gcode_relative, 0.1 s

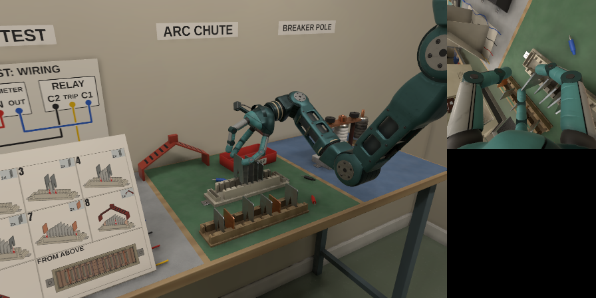R 543 47 996, 27 64 -72, -28 -66 -69, 50, tips 0 -28 151, 32 18 152, -30 17 152. Base. Camera 41 744 1361, 57 -73 -38, -79 -62 -1

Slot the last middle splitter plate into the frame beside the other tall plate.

G91 G1 X-0.2 Y-0.1 Z-2.6 A0.0 B0.0 C0.0 S35.2
